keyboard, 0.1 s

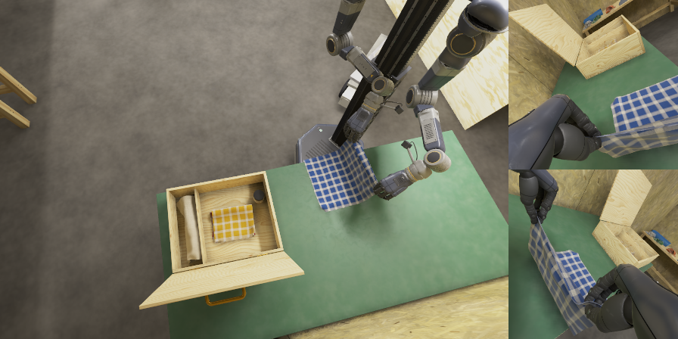R 435 1051 586, -1 99 -17, -66 -13 -74, 0, tips 15 43 123, 21 56 125, 5 54 125, -12 50 121, -28 52 110. L 492 1052 359, -16 99 2, 87 13 48, 0, tips 12 -40 125, 17 -51 126, 4 -49 126, -13 -47 122, -28 -49 109. Base. Camera 2060, 0 92 39, 100 0 0

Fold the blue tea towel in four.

R> a5 f5 s1 i1 e1 l1 L> a6 f4 s2 i1 e1 l1
